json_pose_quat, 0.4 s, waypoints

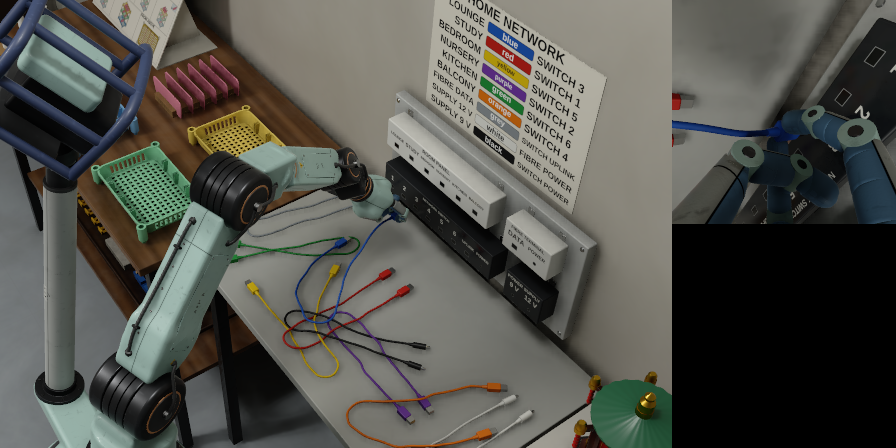R 633 178 111, 60 1 -80, 80 -2 60, 20, tips 0 29 102, 11 0 143, -13 1 144. Base. Camera -269 -919 1465, 40 59 -70, 83 -56 1
{"arm": {"position": [0.633, 0.178, 0.111], "rotation": [0.219, 0.677, 0.665, 0.227], "gripper": 0.020, "thumb": [0.000, 0.029, 0.102], "index": [0.011, 0.000, 0.143], "middle": [-0.013, 0.001, 0.144]}, "base": [0.000, 0.000, 0.000]}

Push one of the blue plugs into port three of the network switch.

{"arm": {"position": [0.642, 0.178, 0.112], "rotation": [0.236, 0.674, 0.664, 0.223], "gripper": 0.018, "index": [-0.012, -0.002, 0.129], "middle": [0.010, -0.004, 0.130]}}
